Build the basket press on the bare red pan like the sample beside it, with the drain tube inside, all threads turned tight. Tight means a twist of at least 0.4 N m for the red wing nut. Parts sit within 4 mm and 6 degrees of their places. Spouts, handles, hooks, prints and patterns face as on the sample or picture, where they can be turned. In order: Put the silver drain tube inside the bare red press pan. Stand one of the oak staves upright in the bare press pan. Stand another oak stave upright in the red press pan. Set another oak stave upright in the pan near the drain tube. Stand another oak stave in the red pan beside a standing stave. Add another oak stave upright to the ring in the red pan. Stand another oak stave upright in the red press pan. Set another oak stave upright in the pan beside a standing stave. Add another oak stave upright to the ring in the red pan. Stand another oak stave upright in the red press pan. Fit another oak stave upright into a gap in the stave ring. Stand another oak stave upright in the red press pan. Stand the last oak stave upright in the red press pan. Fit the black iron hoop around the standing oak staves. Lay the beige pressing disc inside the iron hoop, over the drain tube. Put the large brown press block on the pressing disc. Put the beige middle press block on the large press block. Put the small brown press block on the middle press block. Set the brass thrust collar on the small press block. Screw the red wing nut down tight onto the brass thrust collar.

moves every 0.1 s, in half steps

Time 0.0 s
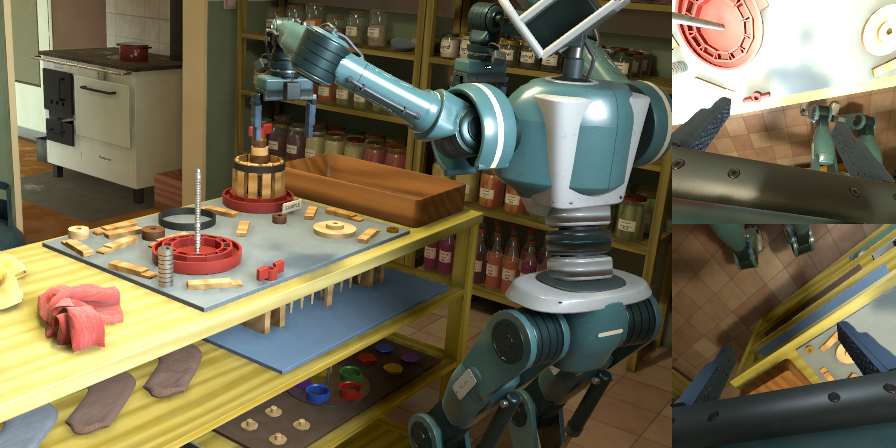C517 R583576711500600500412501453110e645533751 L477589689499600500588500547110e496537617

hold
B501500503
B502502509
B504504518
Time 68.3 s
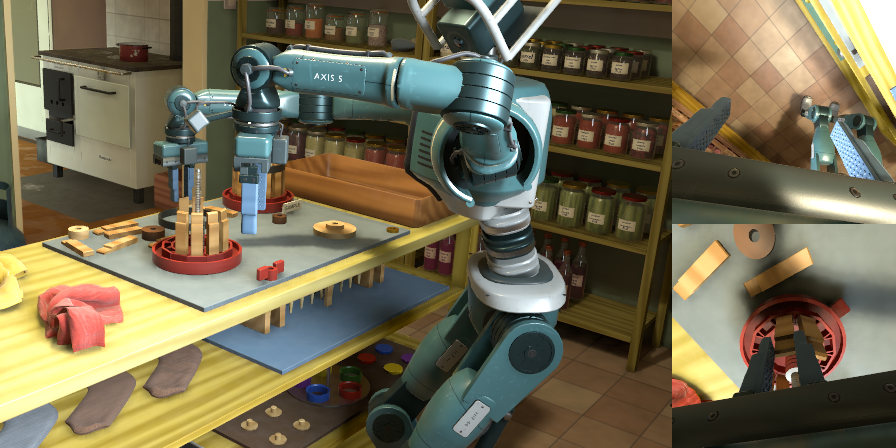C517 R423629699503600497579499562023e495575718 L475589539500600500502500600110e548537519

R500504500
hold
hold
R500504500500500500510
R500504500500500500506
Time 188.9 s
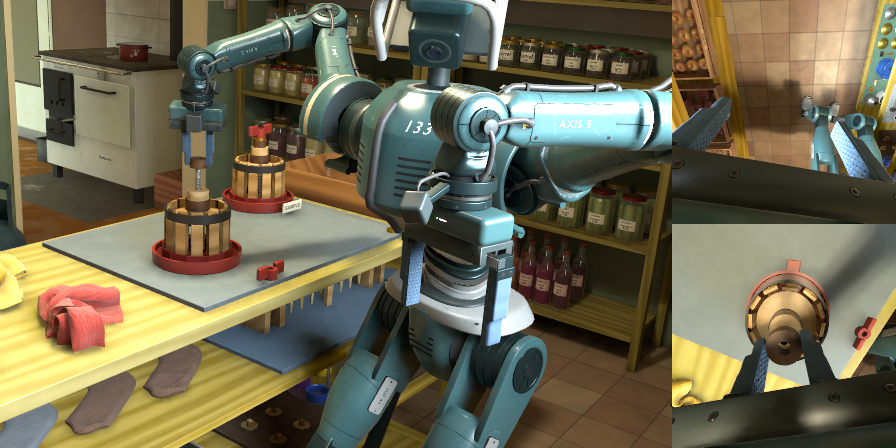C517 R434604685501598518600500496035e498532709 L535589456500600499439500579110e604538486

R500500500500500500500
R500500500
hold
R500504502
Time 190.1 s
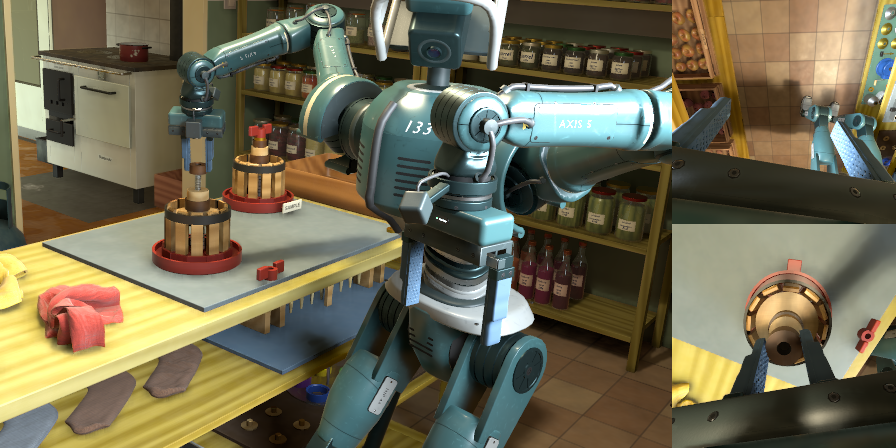C517 R434607686501598519600500496035e497532709 L535589456500600499439500579110e604538486

R500512500
R500526500
R500538500
R500542500
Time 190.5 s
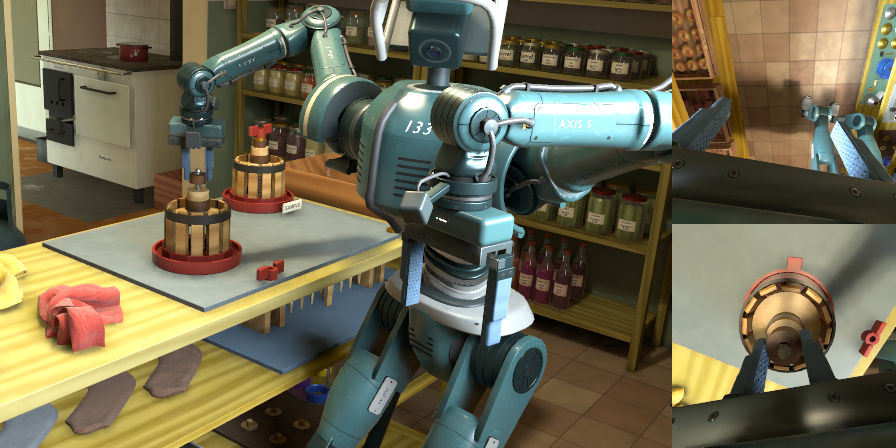C517 R434614686501598519600500496035e495533709 L535589456500600499439500579110e604538486

R500530500
R500514500
R500506500
hold
hold
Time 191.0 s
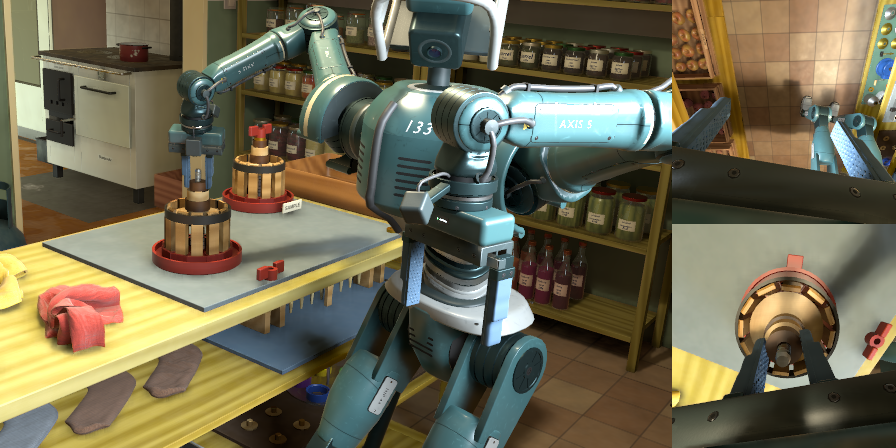C517 R434616686501598519600500496035e494534709 L535589456500600500439500579110e604537486

R500504500500500500518
hold
hold
hold
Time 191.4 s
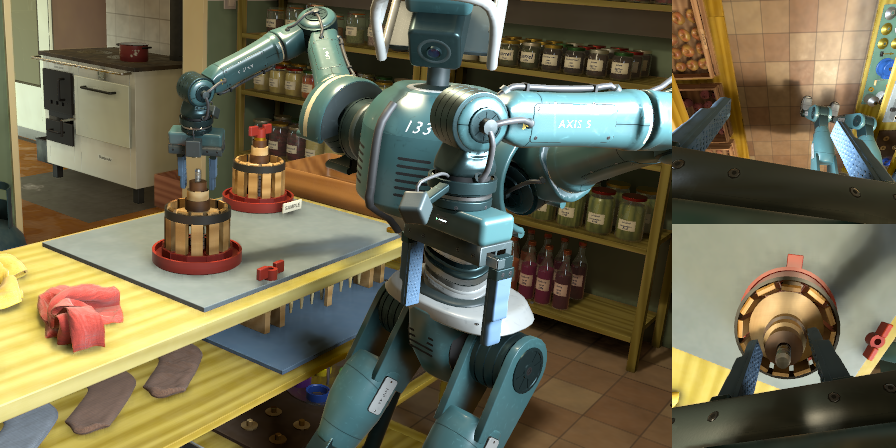C517 R434617686501598519600500496053e494534710 L535589456500600499439500579110e604538486

R500496500
R500488498
R499476496e506502503
R500454490
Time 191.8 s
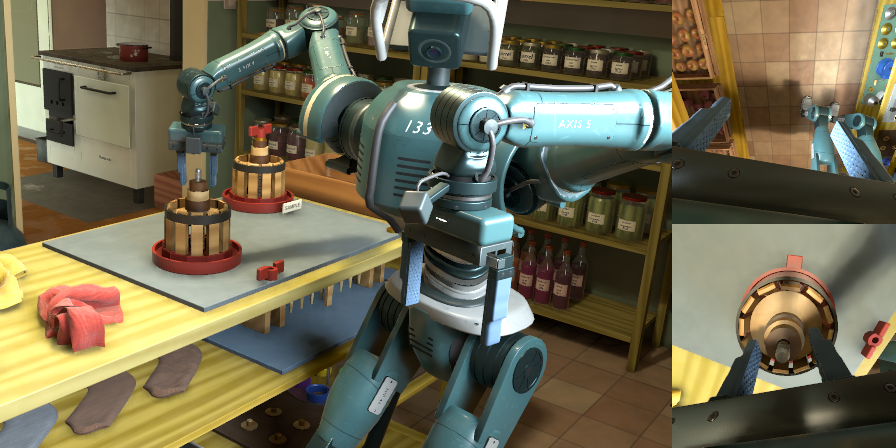C517 R434614685501598519600500496053e495534710 L535589456500600499439500579110e604537486

R500434488
R500432492
R499440496
R500464498
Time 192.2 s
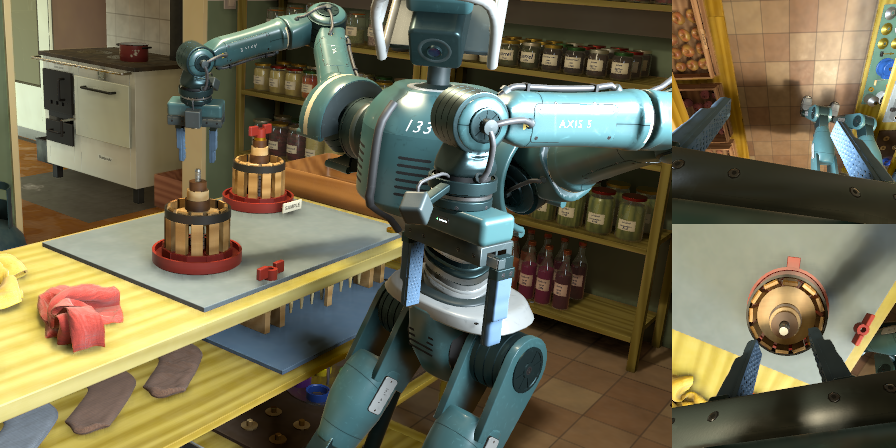C517 R434600683501598519600500496053e498531709 L535589456500600499439500579110e604537486

R500488500
R500498502
hold
hold
hold
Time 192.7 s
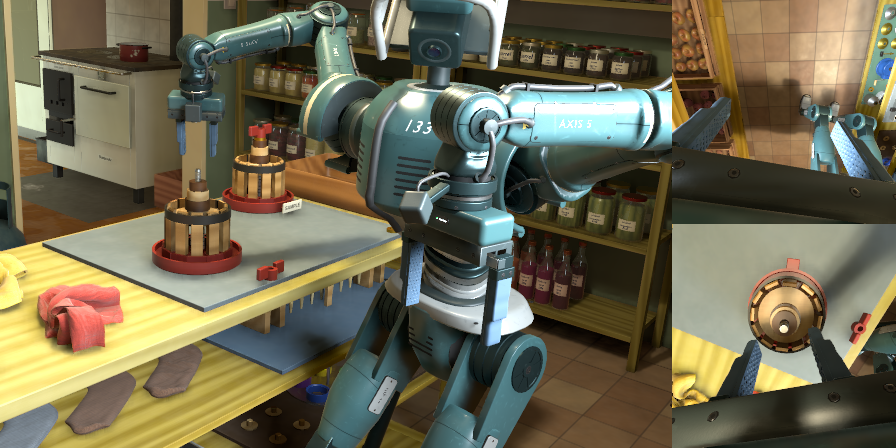C517 R434598683501598519600500496053e498531709 L535589456500600499439500579110e604537486

B501502498
B503506491
B505513481
B508520471
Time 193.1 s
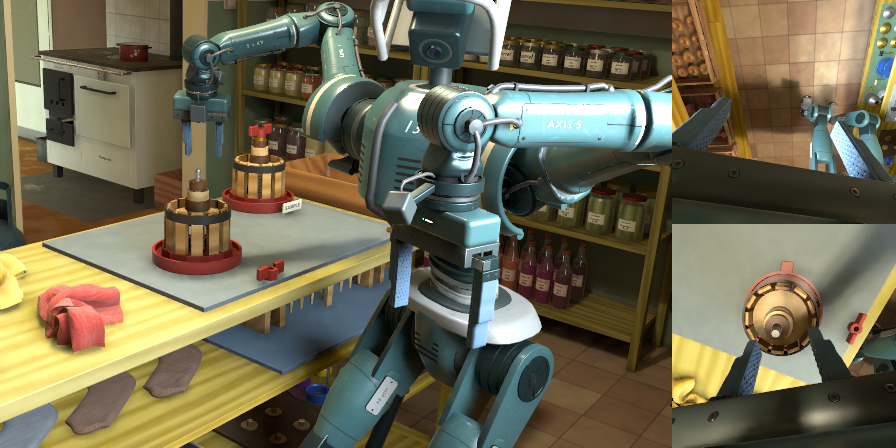C517 R438599684502598518600500492053e502531707 L530589453500600499442501582110e601537482

B510525463
B512529457
B513531454
B514532452
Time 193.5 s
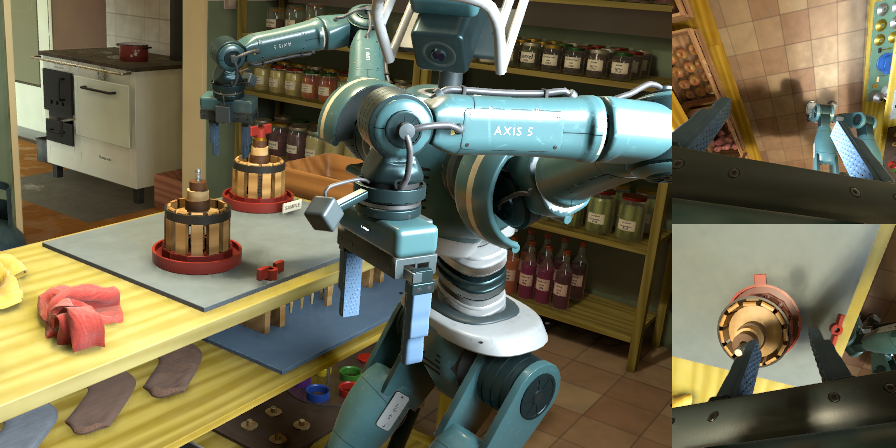C517 R453598685504598518598500479053e519531700 L513589443500600499454501589110e588537464

B514532453
B513530456
B511526461
B509521468
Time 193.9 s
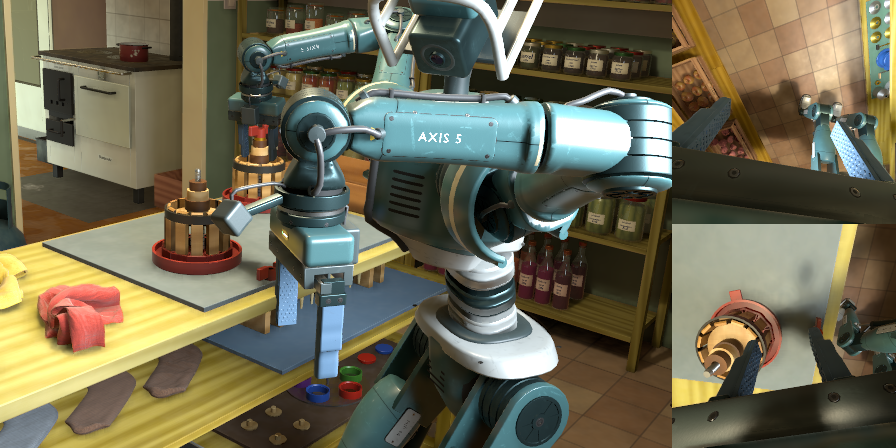C517 R466598683506598518594500467053e535531689 L497589436500600500465500594110e572537446

B506515476
B503509486
hold
hold
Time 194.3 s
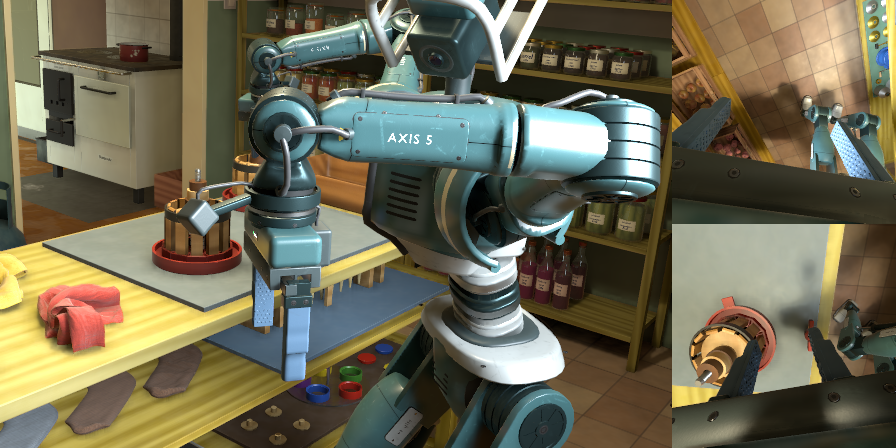C517 R472598683507598517593500463053e541531685 L490589435500600500469500595110e565537440

hold
hold
hold
R505506515500510502500
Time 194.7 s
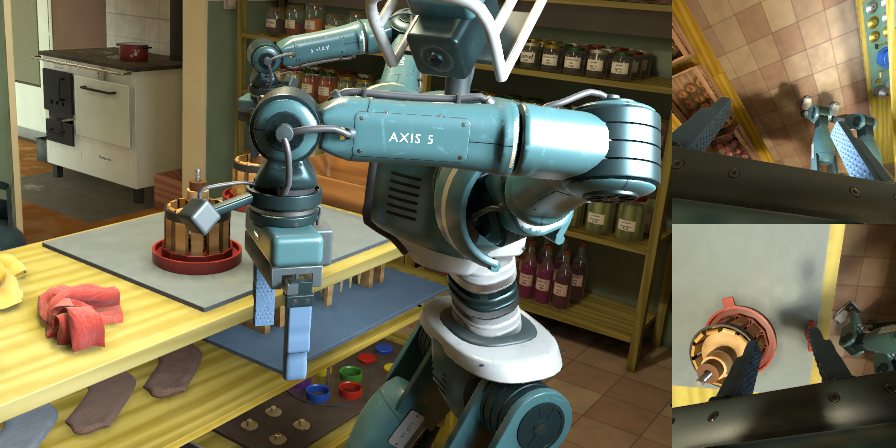C517 R472599683507598517592500462053e541531685 L491589435500600500469500595110e566537440

R513516537499524504500
R526532564498540508500
R538546587498552512500
R552556598498558510500
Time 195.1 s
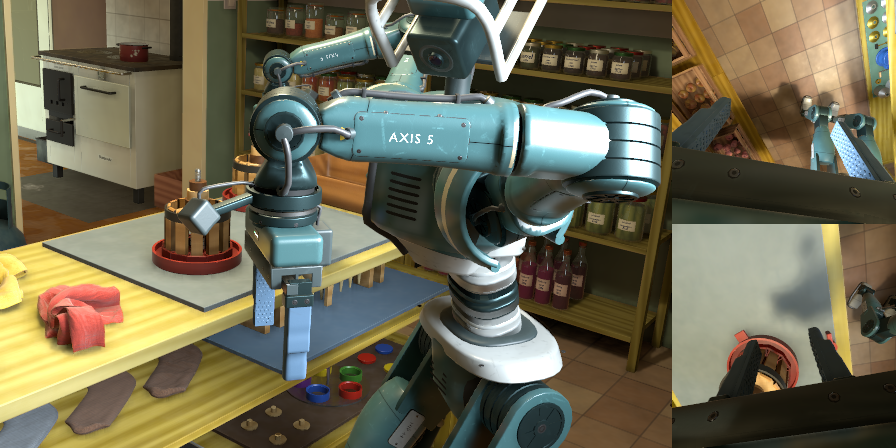C517 R479607699505599513575505434053e546531684 L490589435500600500469500595110e566537440

R562560600498558510500
R568560599498556510500e535522501
R575558596497554507500e530528504
R580558593497552506500e526528505
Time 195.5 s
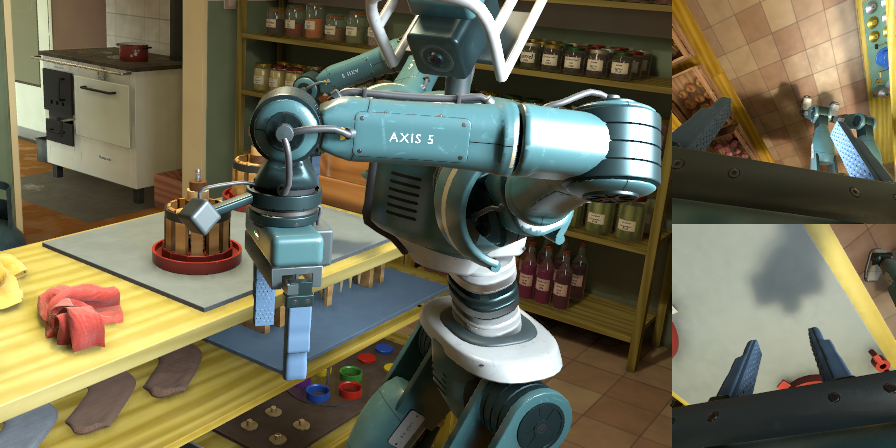C517 R495620720504600508540506408053e554536684 L491589435500600500469500595110e566537440

R582556589499550506500e521530506
R587554586497550506500e521534506
R592552583497550504500e519540508
R595550578497550504500e517544509
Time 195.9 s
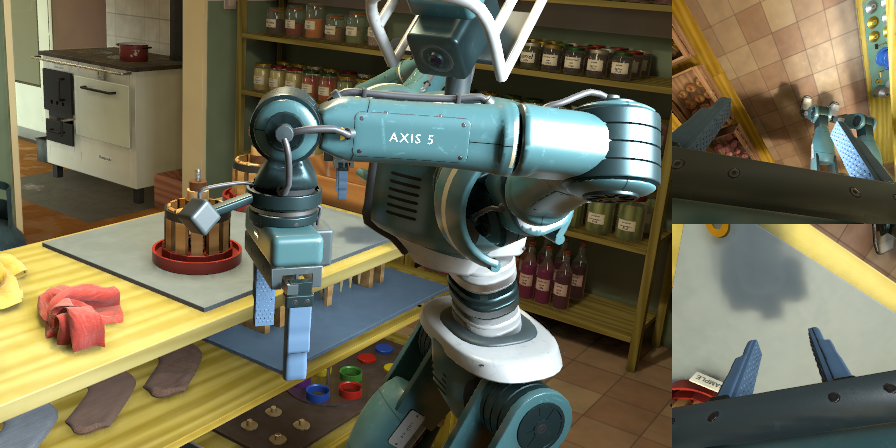C517 R515633739502600505501505400053e558544685 L490589435500600500469500595110e566537440

R598550574497550504500e514550511
R601554567497552504500e512556511
R603556557497552504500e510560510
R594556543497548504500
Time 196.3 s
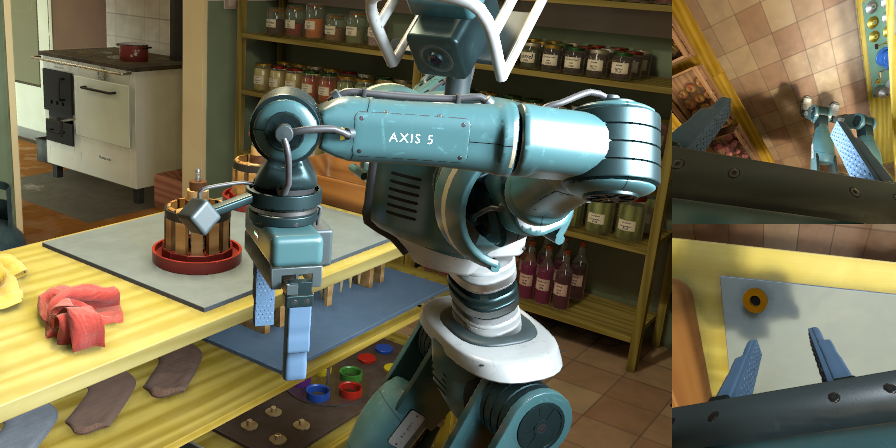C517 R538645752500600501462501407053e561557688 L490589435500600500469500595110e566537440

R576554529498542502500
R546542515498528500500
R521528506498512500500
R508514502
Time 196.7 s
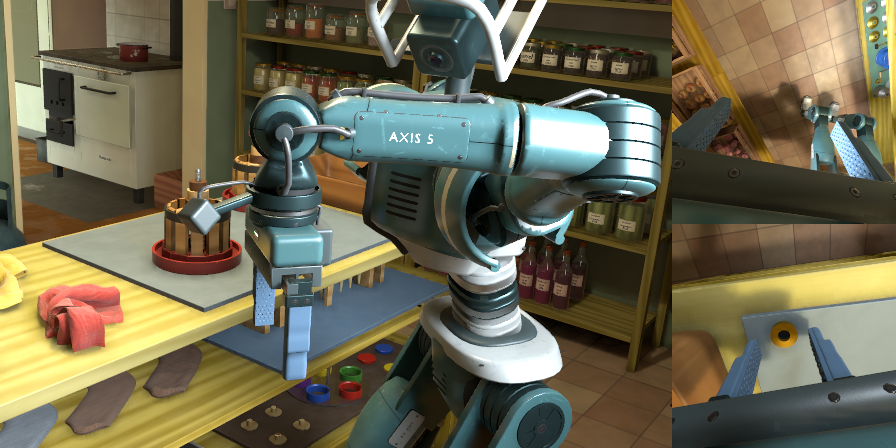C517 R547653755499600499446499416053e561566689 L490589435500600500469500595110e566537440

hold
hold
hold
R498508500
R498518500
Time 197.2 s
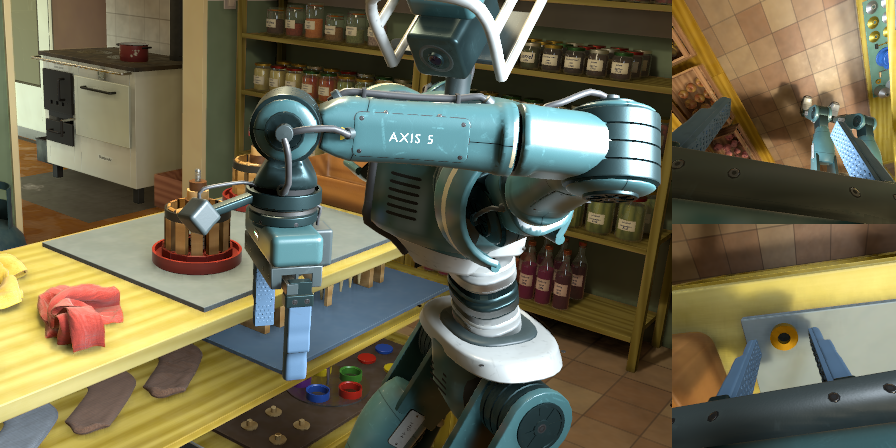C517 R547655755500600499447499415053e561567689 L490589435500600500469500595110e566537440

R498520500
R498518500
R500510500
hold
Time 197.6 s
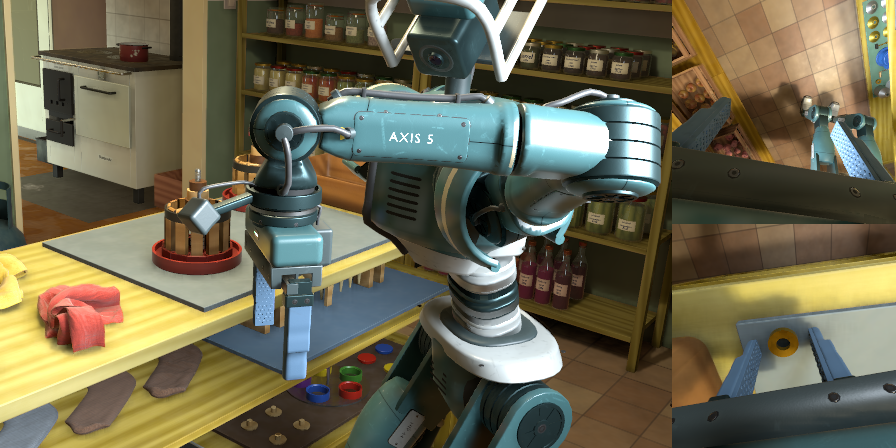C517 R546658755500600499447499415053e560569690 L490589435500600499469500595110e566537440

hold
R500500500500500498460
R500500500500502498460
R500500500500500500460
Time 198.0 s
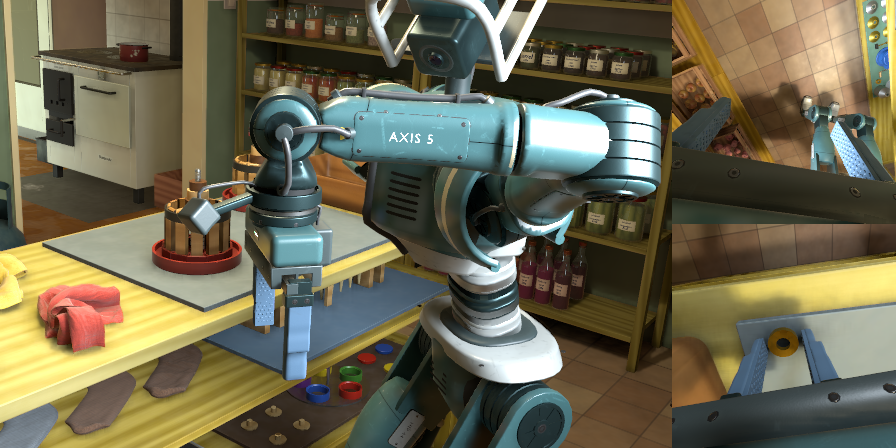C517 R546658755500600499446500416034e560569690 L490589435500600499469500595110e566537440

R500500500500500500462
hold
hold
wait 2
R500490500
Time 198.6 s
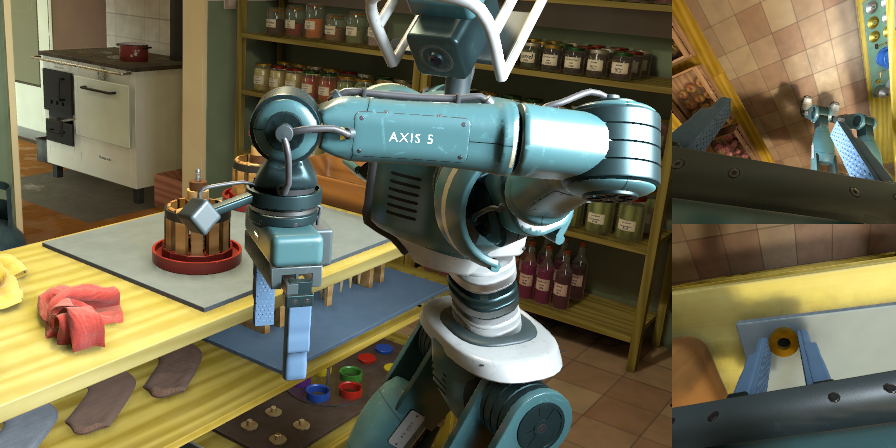C517 R546658755500600499446500416030e560569690 L490589435500600499469500595110e566537440

R494478497500496500500
R478458486500484500500
R459440472500470502500e519446485
R435430457500458502500e516436483
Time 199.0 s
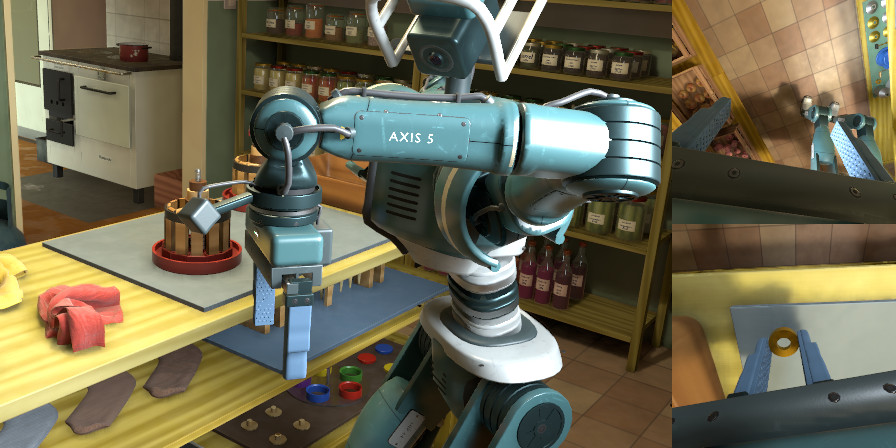C517 R541649752500600500457500410030e562561688 L490589435500600499469501595110e566537440

R415430445500450500500e503430484
R402432438500448500500e494436487
R397434435498452500500e488446489
R397438433498456500500e483456493
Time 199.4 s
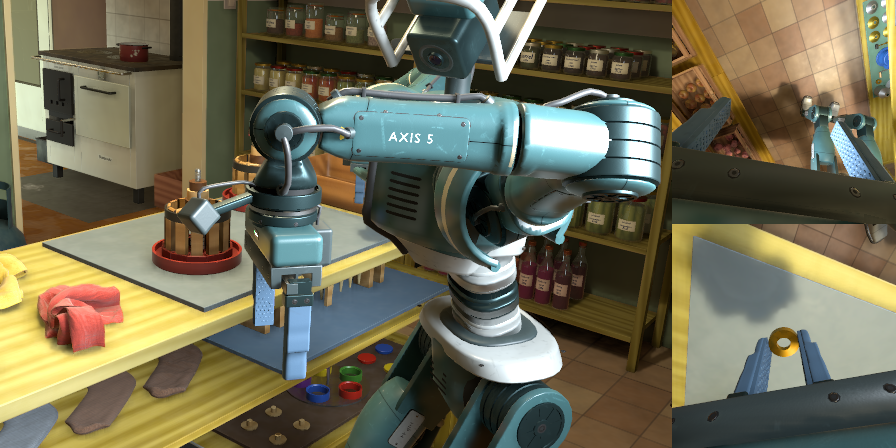C517 R521633739501600500494500400030e561546685 L490589435500600499469501595110e566537440

R395442431498458502500e478464496
R393446432498458502500e471472501
R391448432500458502500e464478505
R391450430500460500500e459484510
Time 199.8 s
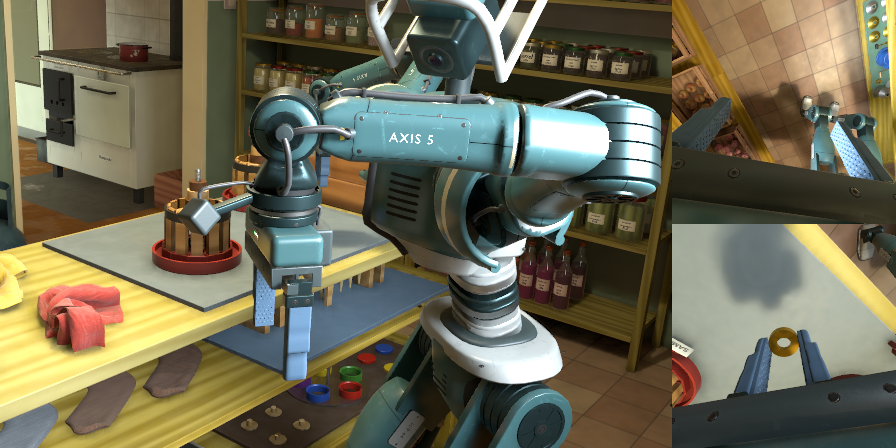C517 R497621724501600500527500404030e555539685 L490589435500600499469501595110e566538440

R391452430498460500500e450490515
R391454430498460502500e444498518
R391456430500460502500e439504519
R391460430500458500500e429512521
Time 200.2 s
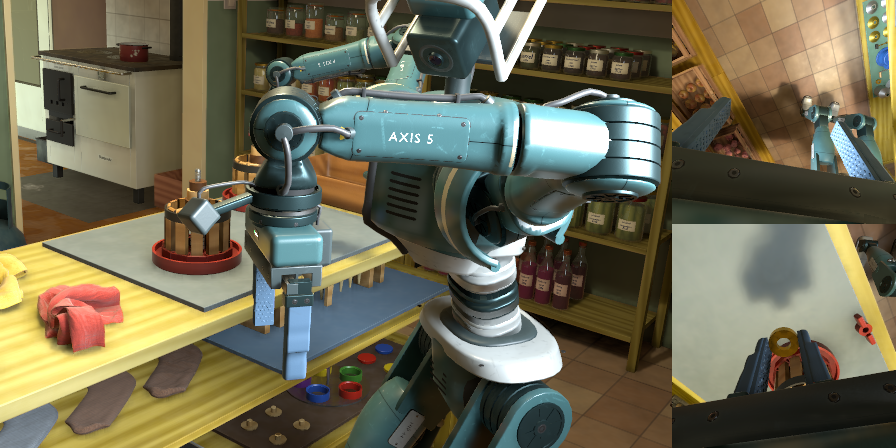C517 R473610709501600500555500417030e543538688 L490589435500600499469501595110e566537440

R387462429500454500500
R387466429500450502500
R391474430500448502500
R398484435500446500500
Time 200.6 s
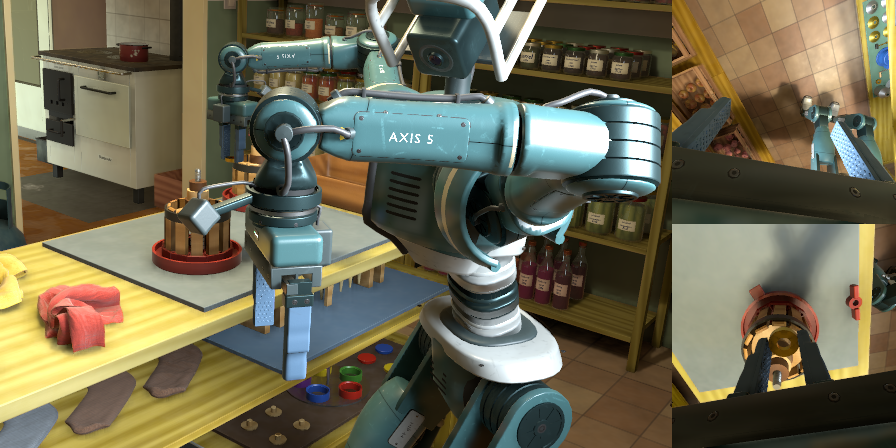C517 R451603695501600501579500439030e523544693 L490589435500600499469500595110e566537440

R411496444500448500500e407572508
R442508462500462502500e438560504
R471516482500480502500e474526499
R489512494500492502500e492506498
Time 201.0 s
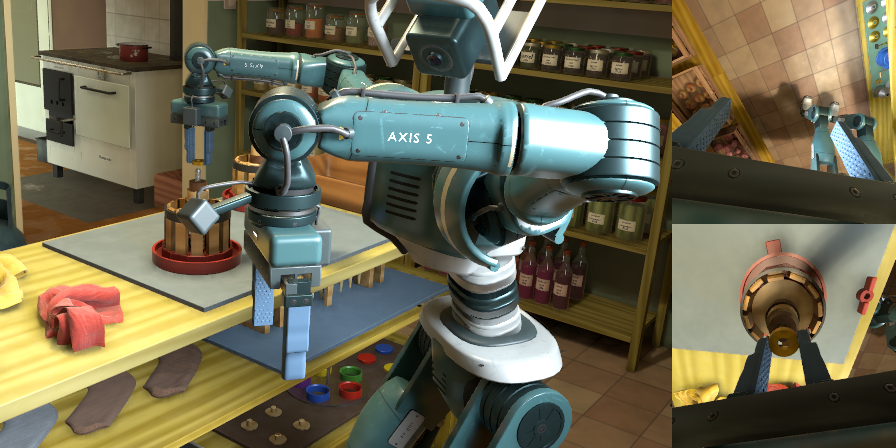C517 R435604685501600501595499469030e508555694 L490589435500600499469501595110e566537440

R498506498e500502500
R500502500
hold
hold
hold
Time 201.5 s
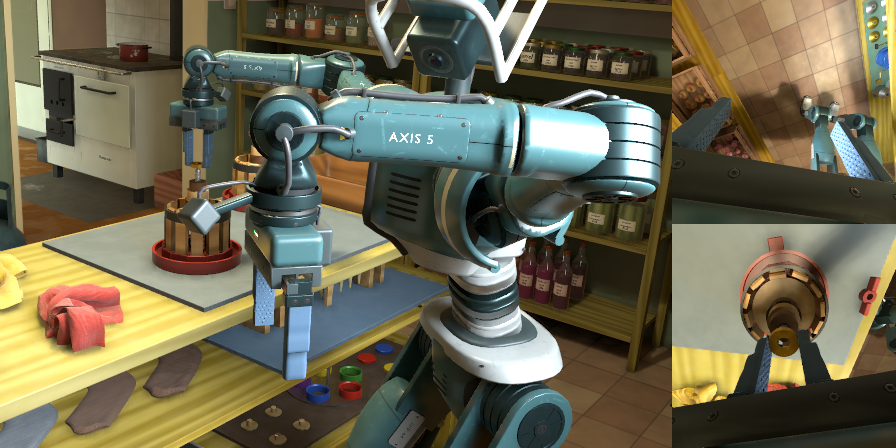C517 R434605685501600500595500470030e508556694 L490589435500600499469500595110e566538440

R500504500
R500508500
R500512500
R500514500
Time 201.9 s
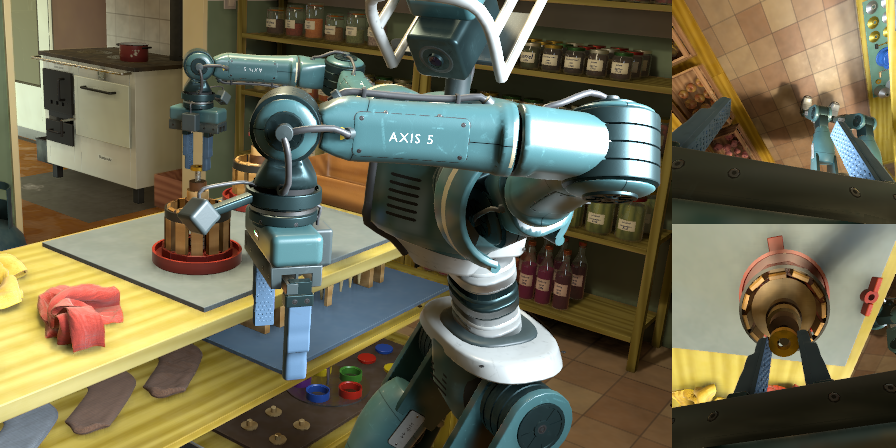C517 R434607685501600500595500470030e508556694 L490589435500600499469500595110e566538440

R502510500
R502504500
hold
hold
R500508500
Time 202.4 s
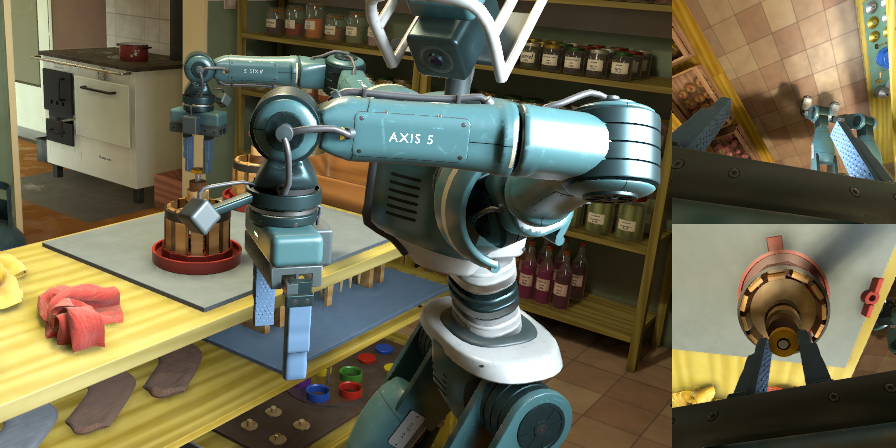C517 R434608685501600500595500470030e509555694 L490589435500600499469500595110e566538440

R500518500
R500522500
R500520500498498500500
R500514500
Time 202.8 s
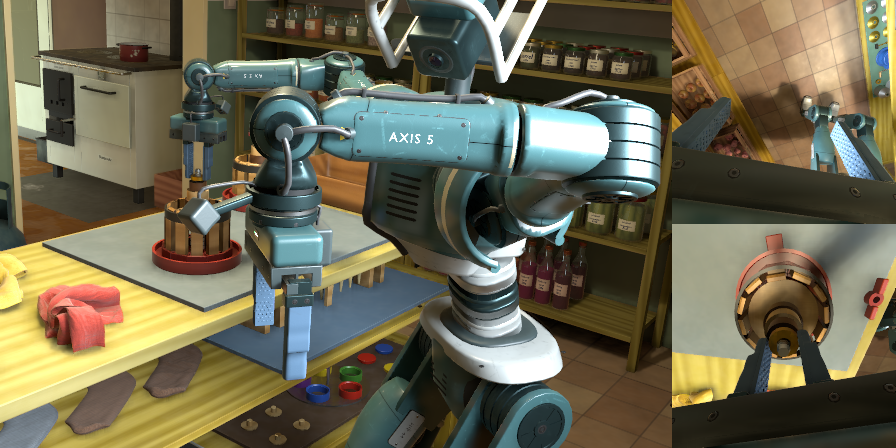C517 R434612685501600500596499470030e508555694 L490589435500600499469500595110e566538440

R500506500500500500500
hold
hold
R500502500500500500518
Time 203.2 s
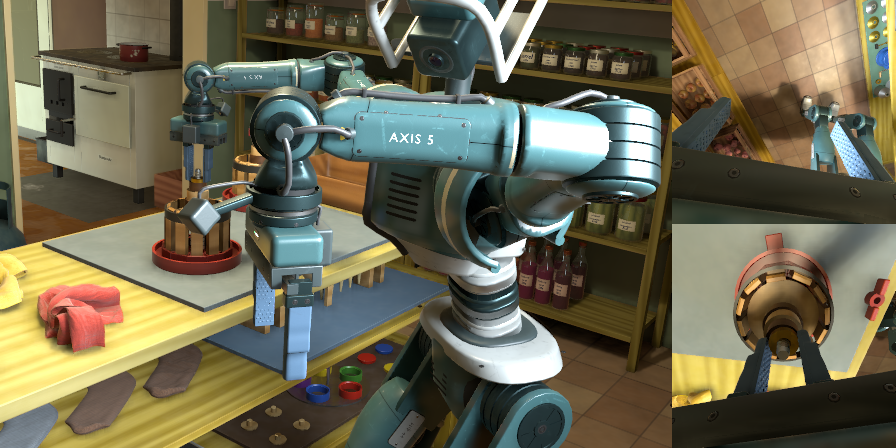C517 R434613685501600500596499470030e508555694 L490589435500600500469500595110e566538440

hold
hold
hold
R500498500
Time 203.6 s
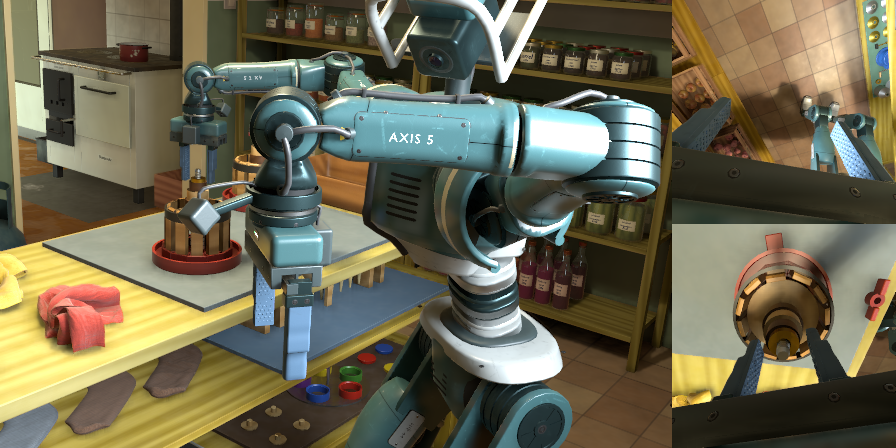C517 R434613685501600500596499471048e508555694 L490589435500600500469500595110e566538440

R500490500
R500478498500498500500
R503460494500488500500
R508450489500472500500
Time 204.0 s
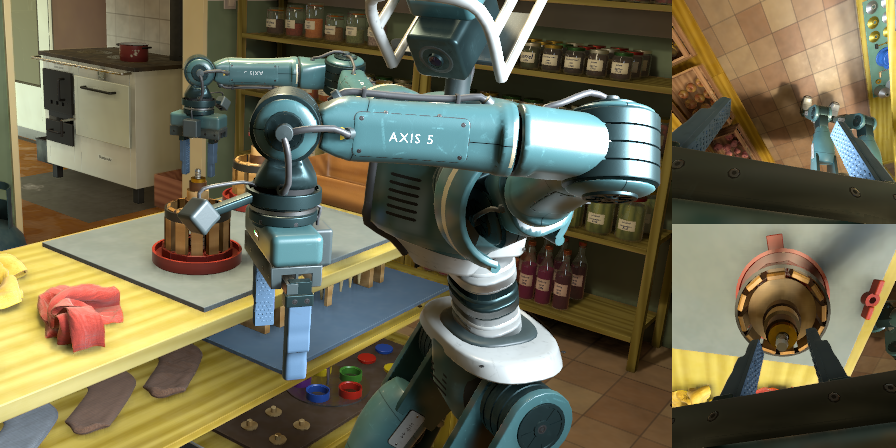C517 R435608684501600500597499474048e509555694 L490589435500600499469500595110e566538440

R519460475500446500500
R534480462500420500503
R549504457500406500500
R561526457500400500500
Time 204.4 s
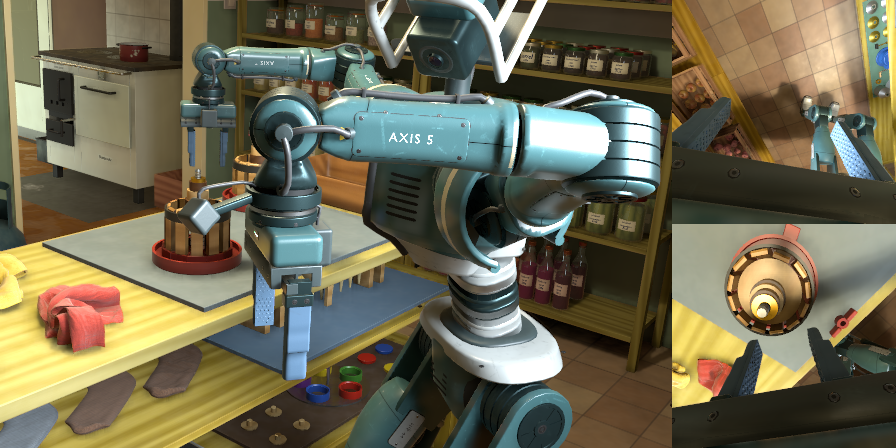C517 R442603677500600501596500529051e515550694 L490589435500600499469500595110e566538440

R569544458500400498500e553482502
R573558461500404498500
R572568465498404500500
R571574469498404500500
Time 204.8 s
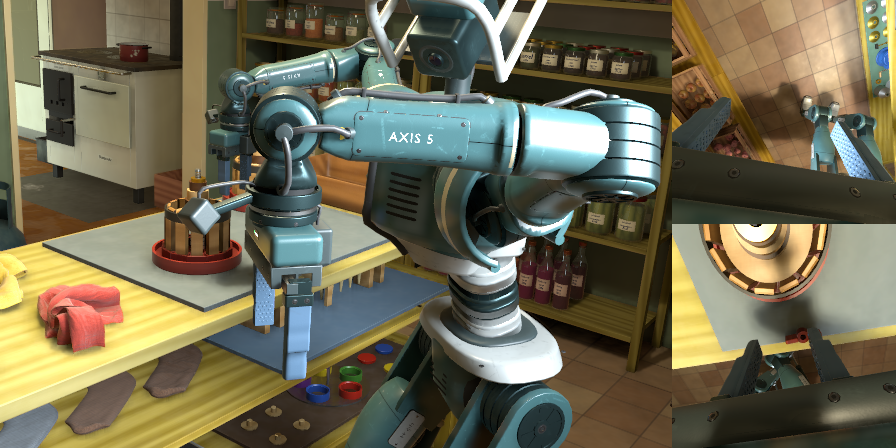C517 R457616668501600501549499587051e526546693 L490589435500600499469500595110e566537440

R568580475500406500500
R563586480500408500500
R554588486500410498500
R544588492500416498500e489510506
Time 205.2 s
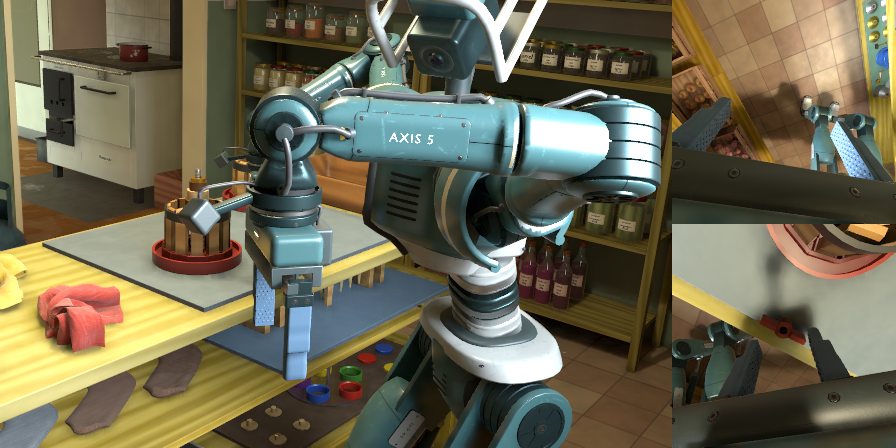C517 R471635663501600502480499598051e529544693 L491589435500600500469500595110e566537440

R529574496498438500500
R517556497498460500500
R508532500500482500500
R502512500
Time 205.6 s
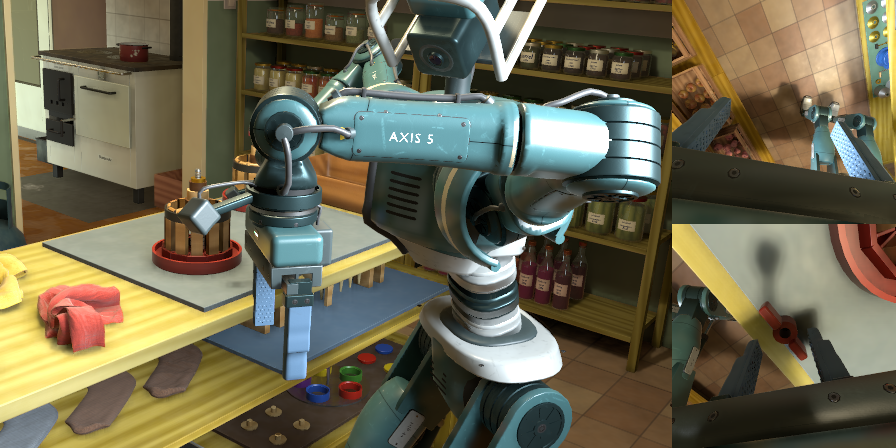C517 R476648663501600501449500586051e526547694 L490589435500600500469500595110e566537440

R500502502500500500500
hold
hold
R498510500
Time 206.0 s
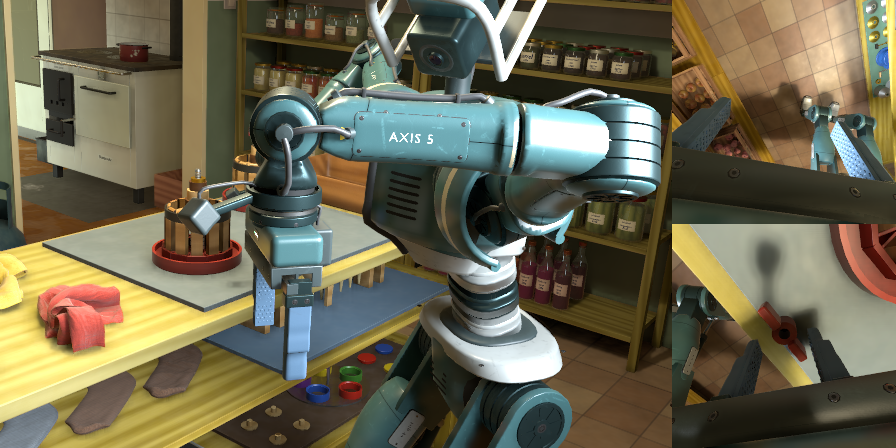C517 R476648663501600501448500586051e525547694 L490589435500600500469500595110e566537440

R498522502
R500532502
R500534500502502500500
R500528500
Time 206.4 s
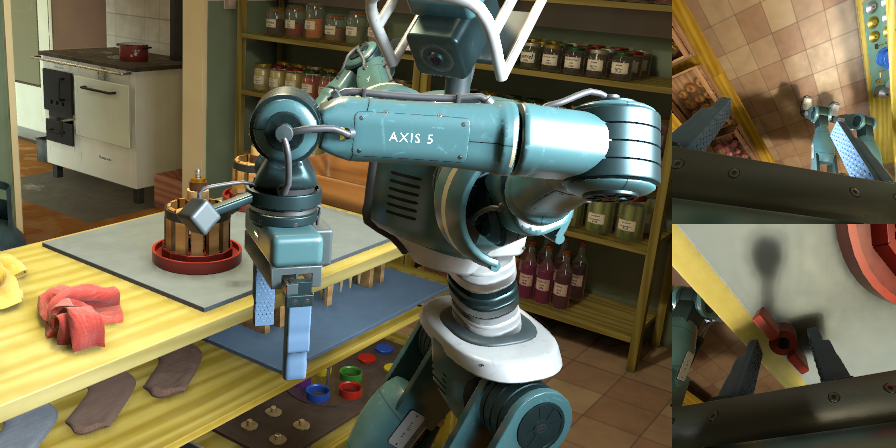C517 R475655663501600501449499586051e521550694 L490589435500600500469500595110e566537440

R500520500
R500512500
hold
hold
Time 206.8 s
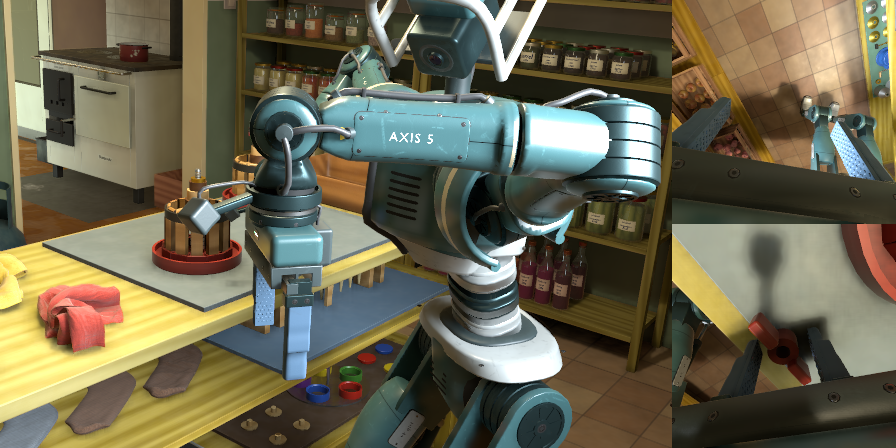C517 R475658663501600502449499586051e519552695 L490589435500600499469500595110e566537440

R500498500500498502460
R500498500500498500460
R500500500500500500460
R500500500500500500464
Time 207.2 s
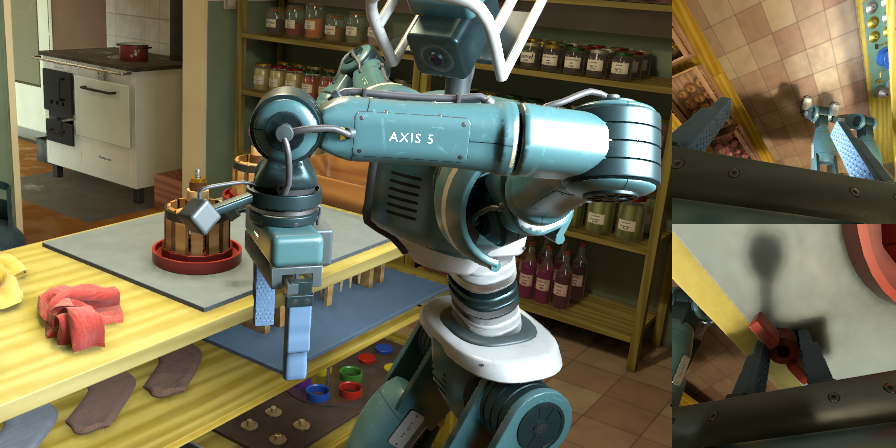C517 R475657663500600502449499586028e520551695 L490589435500600499469500595110e566537440

R500500502
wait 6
R500500502
hold
hold
R500492502
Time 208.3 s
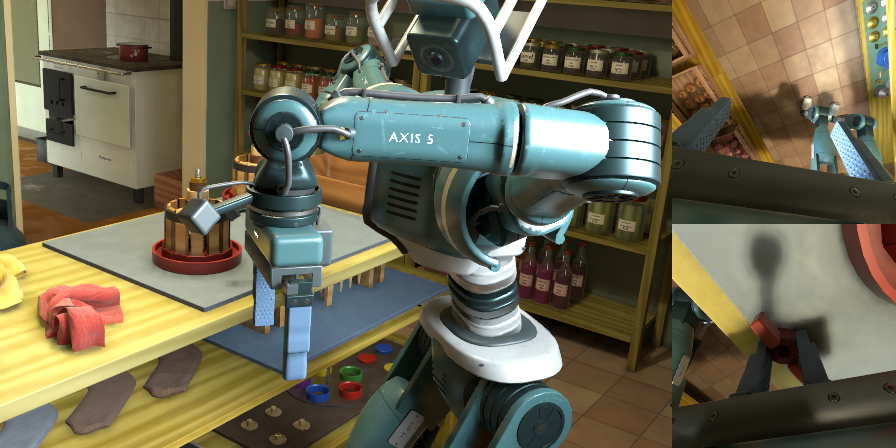C517 R475657663500600501449499586027e520551695 L490589435500600500469500595110e566537440

R498478502500496500500
R486452499500478500500
R473426501500458500500
R460406506500440500500e531484496
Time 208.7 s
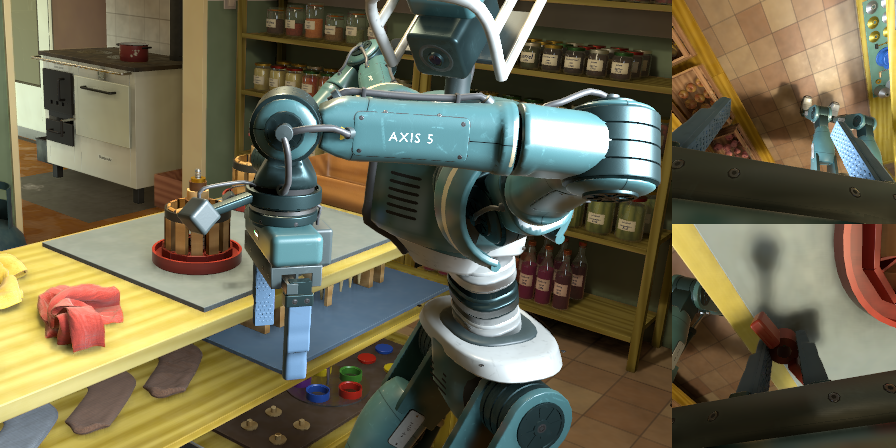C517 R472647664500600502435499576027e524547694 L490589435500600499469500595110e566537440

R451398513500424500500e527498499
R443396519500418500500
R438396527500416500500
R437400532500416498500
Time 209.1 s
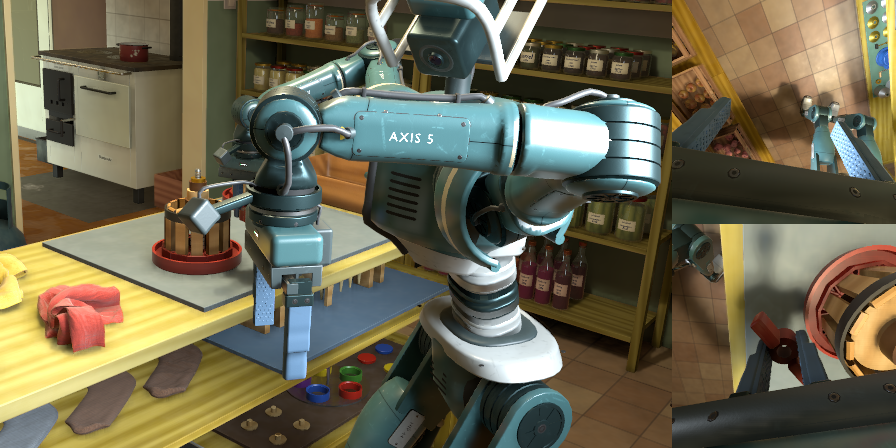C517 R460624668500600501403500525027e527548694 L490589435500600499469500595110e566537440

R436404536500416498500
R433412540500412500500
R433422542500410500500
R435442542500406500500
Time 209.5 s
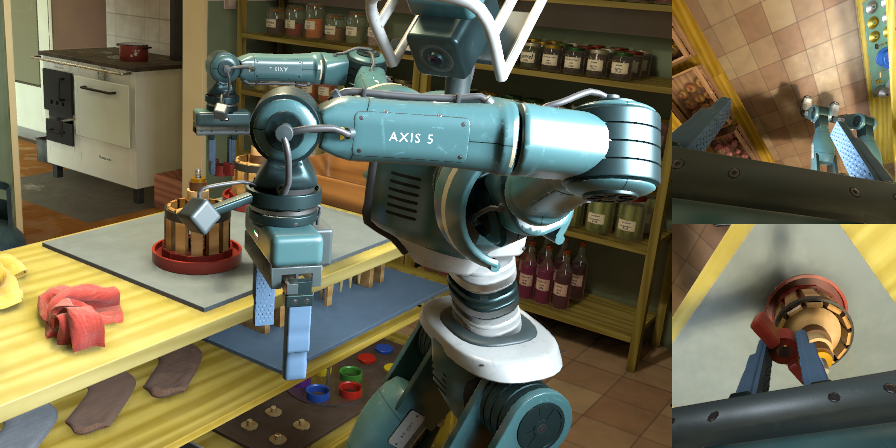C517 R446604677501600500408501460027e518554695 L490589435500600499469500595110e566537440

R439466543502404500500
R452494536502416500500
R466516526502434500500
R483522515502460500500
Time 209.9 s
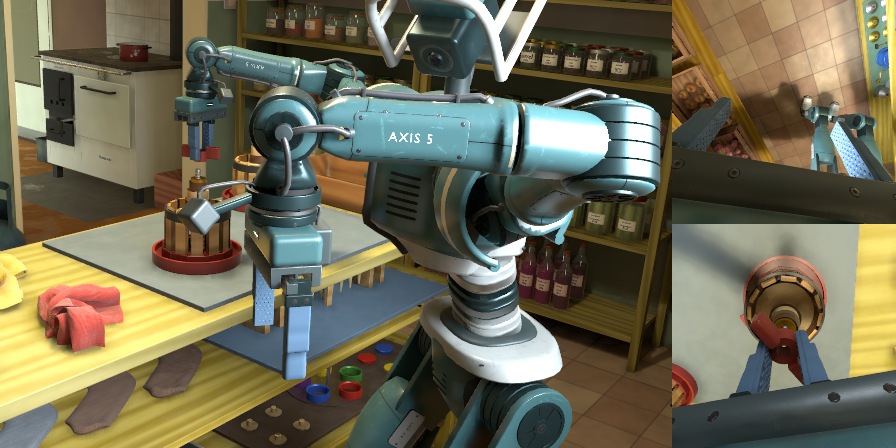C517 R435601684501600500449500414027e508561694 L490589435500600499469500595110e566537440

R495518505500484500500
R500510500
R500504500
hold
